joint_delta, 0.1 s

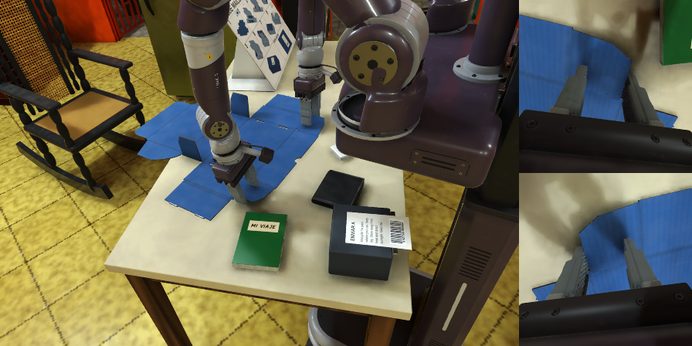R joints 1 32 60 84 51 13 -50, 340 -156 21, -8 18 -98, 3 98 18, 46. L joints 6 34 58 84 45 13 -52, 346 182 21, -7 -17 -98, 1 99 -17, 46. Torso joints 771. Base. Camera -72 679 634, 45 -60 -66, -85 -52 -11

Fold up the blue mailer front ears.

R514468526489522538471499 L514474519491521542472498 B500500500
